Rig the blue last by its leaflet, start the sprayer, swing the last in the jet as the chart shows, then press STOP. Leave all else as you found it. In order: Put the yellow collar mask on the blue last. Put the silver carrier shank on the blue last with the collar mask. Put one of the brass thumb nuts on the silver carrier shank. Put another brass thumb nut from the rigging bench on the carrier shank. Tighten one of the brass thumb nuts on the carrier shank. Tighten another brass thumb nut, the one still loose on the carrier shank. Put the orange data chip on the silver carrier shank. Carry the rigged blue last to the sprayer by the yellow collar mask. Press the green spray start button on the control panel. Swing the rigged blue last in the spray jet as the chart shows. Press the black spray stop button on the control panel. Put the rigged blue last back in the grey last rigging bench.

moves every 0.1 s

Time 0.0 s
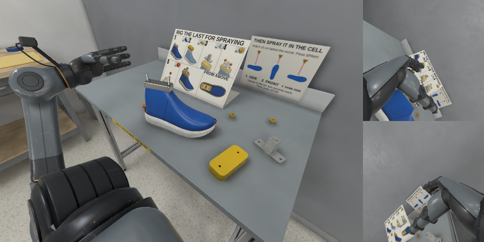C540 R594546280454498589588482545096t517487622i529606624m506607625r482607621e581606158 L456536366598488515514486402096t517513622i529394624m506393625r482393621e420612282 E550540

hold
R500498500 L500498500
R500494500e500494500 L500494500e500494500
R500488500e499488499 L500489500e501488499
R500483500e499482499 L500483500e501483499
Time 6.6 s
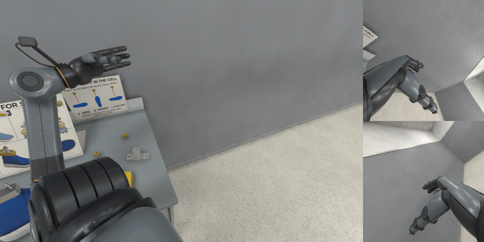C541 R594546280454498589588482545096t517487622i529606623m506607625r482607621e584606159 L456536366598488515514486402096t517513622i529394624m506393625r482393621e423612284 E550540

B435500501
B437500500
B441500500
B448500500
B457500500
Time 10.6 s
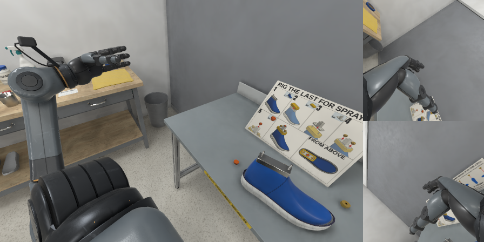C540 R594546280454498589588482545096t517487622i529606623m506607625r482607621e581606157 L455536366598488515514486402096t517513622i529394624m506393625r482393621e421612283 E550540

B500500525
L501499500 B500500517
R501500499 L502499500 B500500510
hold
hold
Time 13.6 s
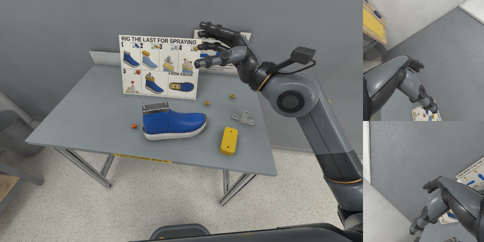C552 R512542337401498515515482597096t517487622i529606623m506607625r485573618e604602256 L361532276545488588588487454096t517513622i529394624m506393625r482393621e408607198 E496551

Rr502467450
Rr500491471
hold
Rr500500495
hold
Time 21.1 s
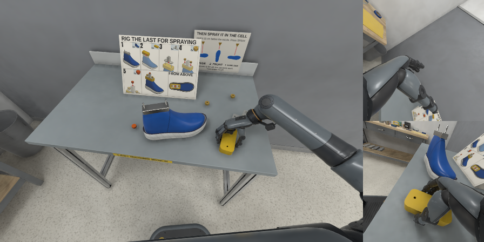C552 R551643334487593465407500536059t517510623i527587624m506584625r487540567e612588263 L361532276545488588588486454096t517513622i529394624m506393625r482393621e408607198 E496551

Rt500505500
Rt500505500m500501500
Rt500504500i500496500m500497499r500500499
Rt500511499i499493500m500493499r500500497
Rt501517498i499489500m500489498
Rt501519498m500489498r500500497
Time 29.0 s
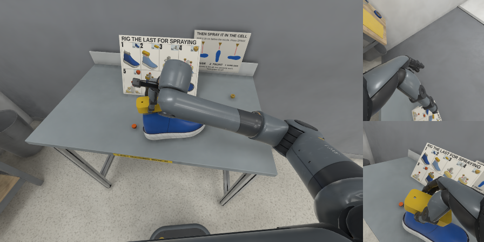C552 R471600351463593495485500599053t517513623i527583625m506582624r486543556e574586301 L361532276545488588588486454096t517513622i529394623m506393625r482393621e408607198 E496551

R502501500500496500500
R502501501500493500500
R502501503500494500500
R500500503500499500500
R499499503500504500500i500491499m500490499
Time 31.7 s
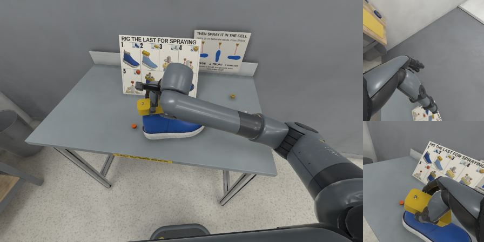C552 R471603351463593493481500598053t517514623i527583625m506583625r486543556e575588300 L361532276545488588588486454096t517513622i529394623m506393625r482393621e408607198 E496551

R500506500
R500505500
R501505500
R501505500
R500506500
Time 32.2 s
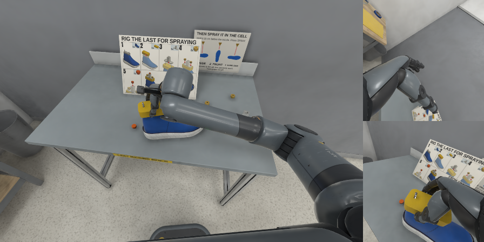C552 R471606351463593493481500598053t517514623i527583625m506583625r486543556e575589299 L361532276545488588588486454096t517513622i529394623m506393625r482393621e408607198 E496551

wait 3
R500503500t501516498i500493499m500491498
Rt500506500i500497500m500497500
R500502500t500499500i500501500m500501500
R500501500t500499500i500501500m500501500
Rt500498500i500502500m500502500
R500497500t500498500i500502500m500502500
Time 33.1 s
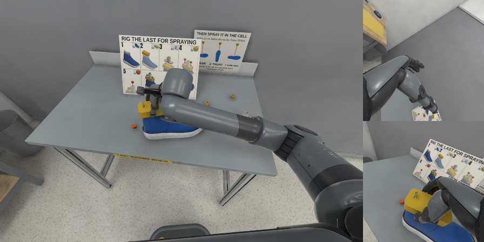C552 R471606351463593493481500598057t517511624i527585625m506585625r486543556e575589299 L361532276545488588588486454096t517513622i529394623m506393625r482393621e408607198 E496551

R501480500t500494500i500505500m500505500r500500501
R506465501500501500500t500489500i501510500m500509500r500499505
R522473503500504500500t500489500m500509500
R540491506500508500500t500492500r500499505e527496491
R549505507500509500500i500501500r500499505
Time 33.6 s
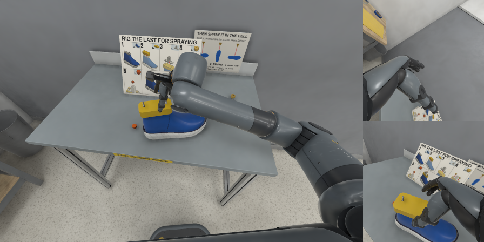C552 R483596353463593496489500599079t517499624i528595625m506595625r487541562e581585299 L361532276545488588587486453096t517513622i529394623m506393625r482393621e408607198 E496551

R551510507500509500500r500499505
R550513507500509500500r500499504
R548513507500509499500
R548513507500509499500
R549512508500509500500e529496474
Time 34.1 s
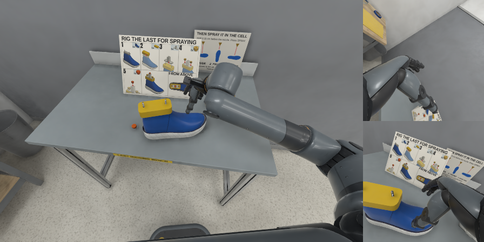C552 R509603357463593503505499600080t517498624i528595625m506595625r487540567e598587285 L361532276545488588587486453096t517513622i529394623m506393625r482393621e408607198 E496551

R549513508499509500500e527494474
R549513508499509500500e524494474
R549513507500509500500e522494473
R549513507500509499500
R549512507500510499500
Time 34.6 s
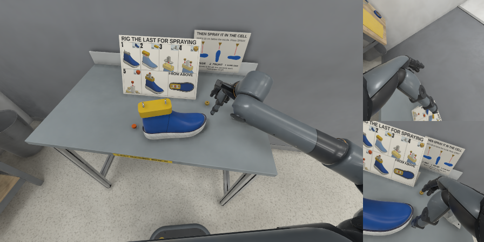C552 R536610361464593508522500598080t517498624i528595625m506595625r487540567e611584271 L361532276545488588587487453096t517513622i529394623m506393625r482393621e408607198 E496551

R549512507500510500500
R549513508500509500500
R549513508500509500500
R549513507500509500500e511491480
R548513507500509499500e510490483
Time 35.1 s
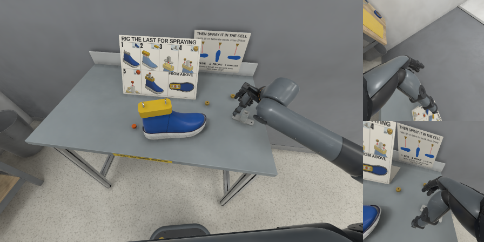C552 R563617364465593514538500592080t517498624i528595625m506595625r487540567e618580258 L361532276545488588587487453096t517513622i529394623m506393625r482393621e408607198 E496551

R548514507500510499500
R546515507500509500500
R532523505500506500500
R517528503500503499500
R506521501
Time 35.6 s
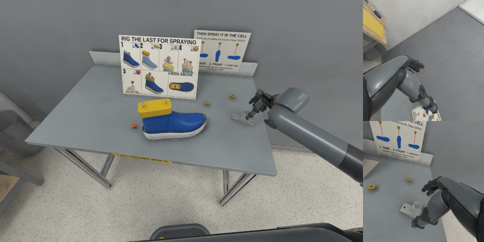C552 R580628367468593517548501587080t517498624i528595625m506595625r487540567e619581253 L361532276545488588588487454096t517513622i529394623m506393625r482393621e408607198 E496551

hold
hold
hold
hold
hold
R495511503501501501500t500502500i500497500m500498499
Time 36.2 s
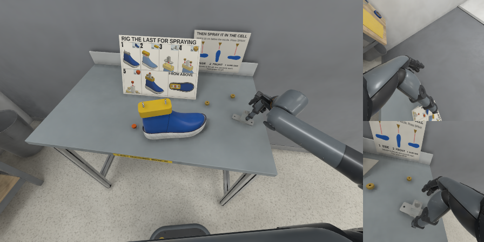C552 R580629367468593518549500587080t517498624i528595625m506595625r487540567e619582253 L361532276545488588588487454096t517513622i529394623m506393625r482393621e408607198 E496551

R490520506t500508500i499491500m500492499
R492522505t500512500i499488500m500489500
R497517503t500511500i499488500m500488500
R500511500t500511500i500495500m500490500
Rt500503500i500495500m500495500
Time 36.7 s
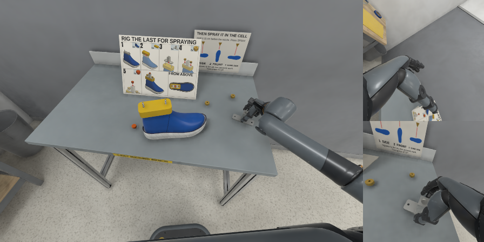C552 R577638369467593519549500587054t517511624i527581625m506582625r487540567e615588254 L361532276545488588588486454096t517513622i529394623m506393625r482393621e408607198 E496551

Rt500503500m500496500
Rt500498500i500499500m500500501
Rt500504500i500498500m500497500r500500499
Rt500501500i500499500m500499500r500500501
Rt500503500i500498500m500498499r500500499
Ri500498500m500498500r500500501
Rt500505500i500495500m500495500
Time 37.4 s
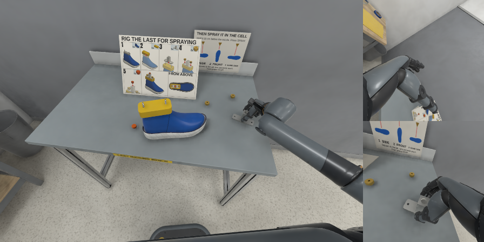C552 R577638369467593519549500587046t517515624i526577625m506577624r487540566e615588254 L361532276545488588588487454096t517513622i529394623m506393625r482393621e408607198 E496551

Ri500495500
Rt500505500i500495500m500495500
Rt500505500i500495500m500495500
Rt500505500i500495500m500495500
Rt500505500i500495500m500495500
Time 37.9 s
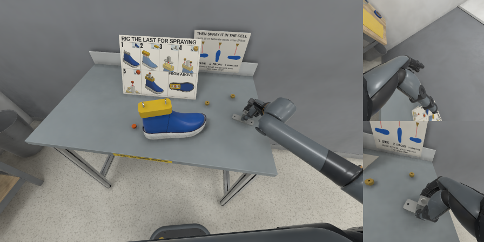C552 R577638369467593519549500587031t517522624i526570625m506569625r487540567e615588254 L361532276545488588588487454096t517513622i529394623m506393625r482393621e408607198 E496551

Rt500505500i500495500m500495500
Rt500500499i500495500m500495500
Ri500495500m500498500
Rt500505499i500498499m500498499r500500499
Rt501514498i500496499m500495498r500500498
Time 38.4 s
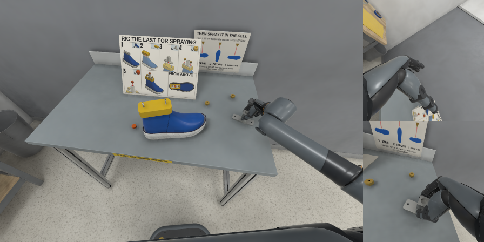C552 R577638369467593519549500587026t517523623i525564625m506565625r487540567e615588254 L361532276545488588588486454096t517513622i529394623m506393625r482393621e408607198 E496551

Rt502521496i500493498m500492497r500500497
Rt502522494i499491497m500491496r500500497
Rt502521494i499490497m500489496r500500497
Rr500500497
Rr500500497
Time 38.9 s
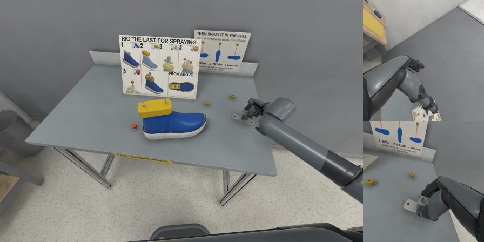C552 R577638369467593519549500587023t516526624i525565625m506565625r487540562e615588254 L361532276545488588588487454096t517513622i529394623m506393625r482393621e408607198 E496551

Rr500500497
hold
Rr500501497
R500496500
R500479500e507487501
R498459500i499490497r500501498
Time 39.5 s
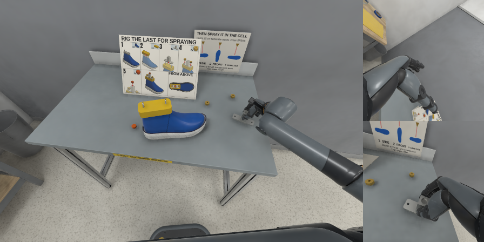C552 R577635368467593518549500587023t516526624i525565625m506565625r487541558e616586254 L361532276545488588588486454096t517513622i529394623m506393625r482393621e408607198 E496551

R487450498501497500500
R475453495500493500500
R466460494500491500500
R461466494500490500500
R459469494500489500500e498492516
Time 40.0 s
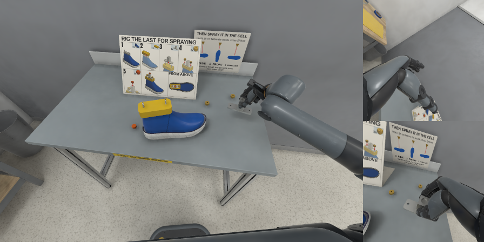C552 R564614366466593515539500592023t516526624i525565625m506565625r487542556e618579259 L361532276545488588588486454096t517513622i529394623m506393625r482393621e408607198 E496551

R459469494500489500500e497492519
R459470493500489500500e495495520
R458469492500489501500e493496521
R459469493500490501500e491496523
R459469493500490500500e489496526
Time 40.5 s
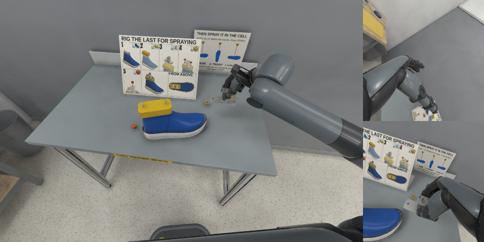C552 R541598363463593508520500598023t516526624i525565625m506565625r487542556e615576270 L361532276545488588588487454096t517513622i529394623m506393625r482393621e408607198 E496551

R459471493500489500500e486496527
R459471493500489500500e484496528
R456475493500489500500e481497529
R454481492500488500500e478499529
R452488492500488501500e476501527
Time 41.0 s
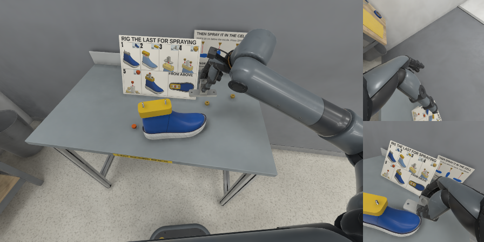C552 R518585359463593500499500600023t516526624i525565625m506565625r487542556e605575285 L361532276545488588588486454096t517513622i529394623m506393625r482393621e408607198 E496551

R451494492500488501500t504521494r500501500e474502525
R452497492500489500500e473502524
R454498492500491500500e473501522
R458498492500494500500
R465497492
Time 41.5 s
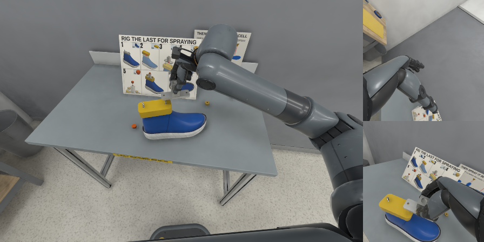C552 R492584355464593493481500598023t517526624i525565625m506565625r486543556e591576298 L361532276545488589588486454096t517513622i529394623m506393625r482393621e408607198 E496551

R480498495
R494498498501500501500
hold
hold
R501498499
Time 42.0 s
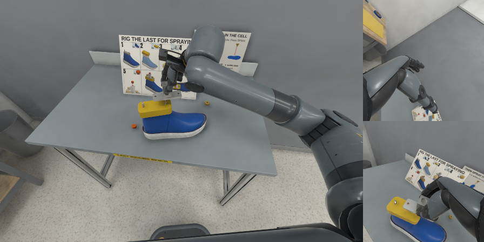C552 R487584354463593493481500598023t517526624i525565625m506565625r486543556e587576300 L361532276545488588588487454096t517513622i529394623m506393625r482393621e408607198 E496551

hold
hold
hold
hold
hold
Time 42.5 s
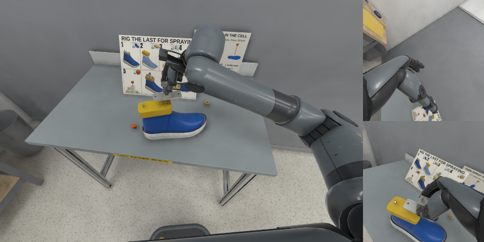C552 R487584354463593493481499598023t517526624i525565625m506565625r486543556e587576300 L361532276545488588588486454096t517513622i529394623m506393625r482393621e408607198 E496551

hold
R501498499
hold
Rt502521494
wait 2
R491498498
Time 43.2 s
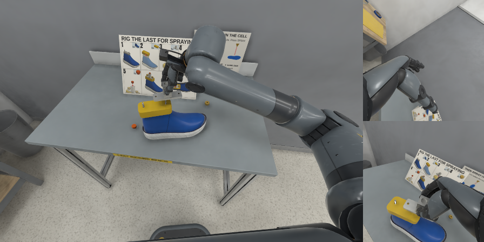C552 R487584354463593493481500598023t517526624i525565625m506565625r486543556e587576300 L361532276545488588588486454096t517513622i529394623m506393625r482393621e408607198 E496551

R482499497
R478499497500499500500
R478500497
R481502497
R486504497
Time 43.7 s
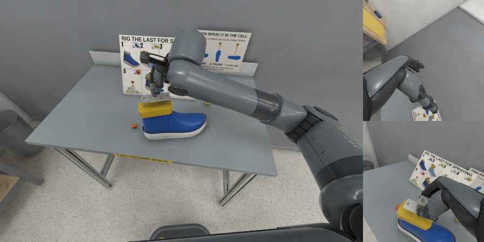C552 R476585353463593493480500598023t517526624i525565625m506565625r486543556e580577304 L361532276545488588588486454096t517513622i529394623m506393625r482393621e408607198 E496551

R493503498
hold
hold
hold
R501499500
R501501500
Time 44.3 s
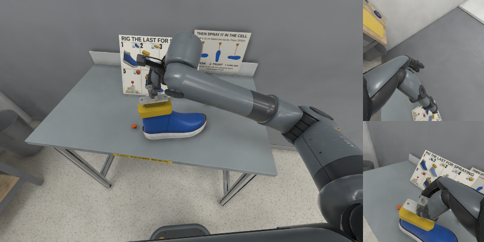C552 R475586353463593493480500598023t517526624i525565625m506565625r486543556e578577304 L361532276545488588588486454096t517513622i529394623m506393625r482393621e408607198 E496551

R501503500500499500500
R501504499
R501504499
R501504499
R500498500
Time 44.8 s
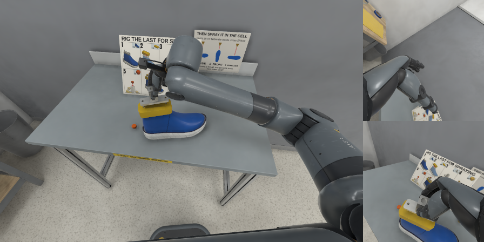C552 R475588353463593493479499598022t517526624i525565625m506565625r486543556e578578304 L361532276545488588588487454096t517513622i529394623m506393625r482393621e408607198 E496551

hold
hold
R501498499
hold
hold
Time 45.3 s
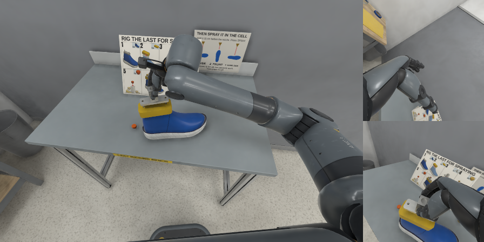C552 R475588353463593493479500598023t517526624i525565625m506565625r486543556e578578304 L361532276545488588588486454096t517513622i529394623m506393625r482393621e408607198 E496551

hold
R501499501
R501499502
R500499501500497500500
R498499500500495500500
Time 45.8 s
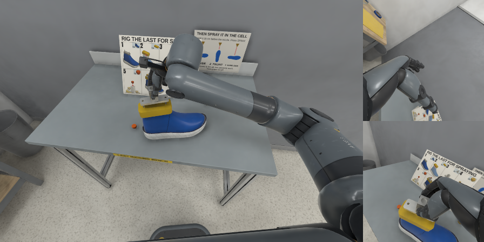C552 R475588353463593491477500597023t517526624i525565625m506565625r486543556e578578304 L361532276545488588588486454096t517513622i529394623m506393625r482393621e408607198 E496551

R498499499500499500500
R499499497500505500500
R501499496500507500500
R502499496500506500500
R503499498500500500500
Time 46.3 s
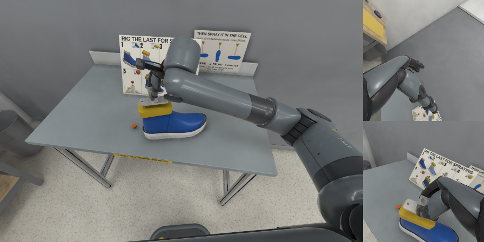C552 R475588352463593494484500599023t517526624i525565625m506565625r486543556e578579304 L361532276545488588588486454096t517513622i529394623m506393625r482393621e408607198 E496551

R503499500500495500500
R503499502500493500500
R502499502500495500500
R501499502500500500500t501520494m500489495
R499499502500504500500
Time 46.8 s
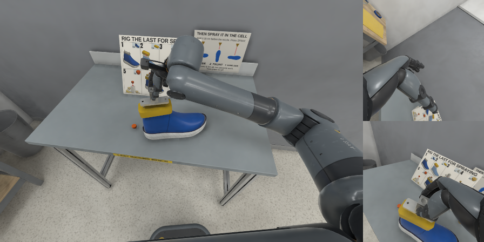C552 R475589353463593492478500597023t518525624i525565625m506564625r486543556e579578304 L361532276545488588588486454096t517513622i529394623m506393625r482393621e408607198 E496551

R498499501500506500500
R498499499500506500500
R499500498500501500500
R499500497501495500500
R501499498501493500500
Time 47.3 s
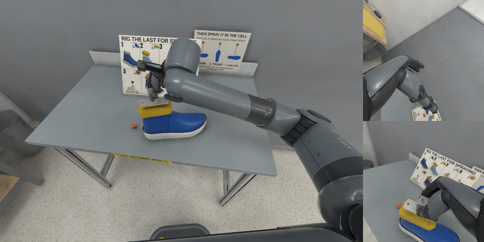C552 R474590352464593492479500598023t516525624i525564625m506564625r486543556e578579304 L361532276545488588588486454096t517513622i529394623m506393625r482393621e408607198 E496551

R502499498500494501500
R503500499500499500500
R503500499500504500500
R502499500500507500500
R502500501500506500500
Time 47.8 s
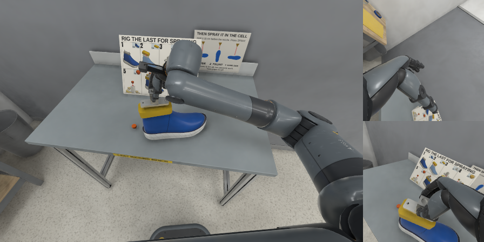C552 R475590352463593494482500598023t517525624i525564625m506564625r486543556e578580303 L361532276545488588587486454096t517513622i529394623m506393625r482393621e408607198 E496551

R501500502500501500500
R500500502500496500500
R500500501
R500499499
hold
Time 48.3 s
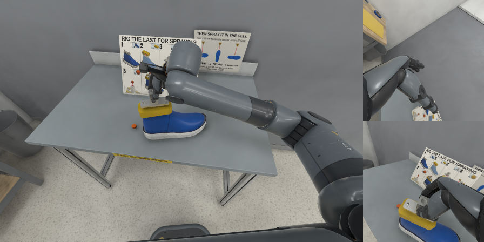C552 R475591353463593493480500598023t517525624i525564625m506564625r486543556e578580303 L361532276545488588588486454096t517513622i529394623m506393625r482393621e408607198 E496551

hold
hold
R501500499
R501502499
R500503500
R500503500
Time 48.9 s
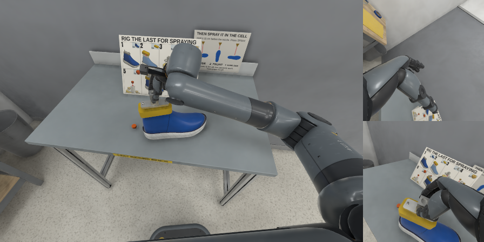C552 R475592353463593493480500598023t517525624i525564625m506564625r486543556e578581302 L361532276545488588588486454096t517513622i529394623m506393625r482393621e408607198 E496551

R500504499
R501504499
R501502500
R501502500
hold
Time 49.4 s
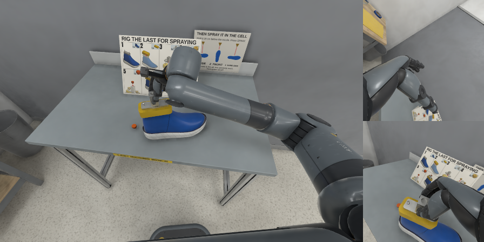C552 R475594353463593493480499598022t517525624i525564625m506564624r486543556e579581302 L361532276545488588588486454096t517513622i529394623m506393625r482393621e408607198 E496551

hold
R500503500t501515496i500493498m500493497
R500499500t500504499i500498499m500498499
R501484500t500499500i500501500m500501500
R500468500t500499500i500501500m500501500
R500472499t500499500i500502500m500502500
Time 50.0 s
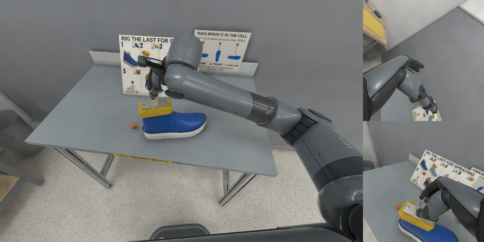C552 R475585353463593493480499598026t517523624i525566625m506566624r486543556e578579304 L361532276545488588588486454096t517513622i529394623m506393625r482393621e408607198 E496551

Rt500498500i500503500m500503500
Rt500494500i501508500m500508500r500498504
Rt500489500i501513500m500513500r500499505
Rt500489500i501514500m500514500r500499505
R500500500r500499506
